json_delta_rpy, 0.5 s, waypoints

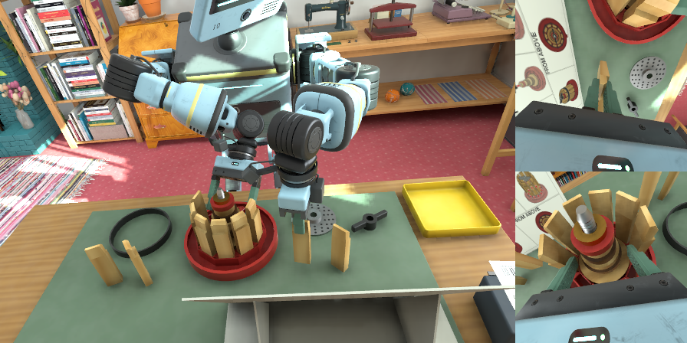R 558 9 109, 73 -24 -64, -31 -95 1, 90. L 660 174 156, 0 0 -100, -97 24 0, 10. Base. Camera 1116 170 644, -79 -11 -60, -6 99 -12

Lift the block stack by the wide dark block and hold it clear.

{"right": {"position": {"x": 20.2, "y": -6.6, "z": -17.4}, "rotation": {"roll": 0.2, "pitch": 0.5, "yaw": 0.5}, "grip": 0.56}, "left": {"position": {"x": 0.2, "y": -0.2, "z": -13.1}, "rotation": {"roll": 0.0, "pitch": 0.0, "yaw": -0.1}, "grip": 0.00}, "base": {"forward": -0.1, "left": -0.2, "turn_left": 0.0}}
